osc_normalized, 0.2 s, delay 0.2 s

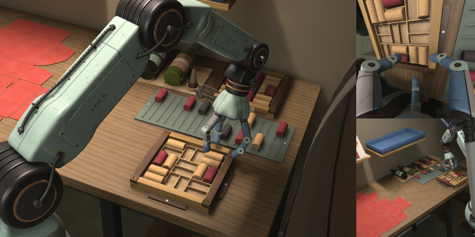R 411 -296 67, -34 14 -93, 67 -65 -34, 68, tips 0 -42 147, 36 21 147, -37 21 146. Base. Camera -543 -395 915, 76 17 -62, 24 -97 3

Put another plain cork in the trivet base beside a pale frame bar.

[0.103, -0.079, 0.003, 0.018, -0.024, -0.227, 0.04, 0.000, 0.000, 0.000, 0.000, 0.000, 0.000, 0.000, 0.000, 0.000, 0.000, 0.000, 0.000]
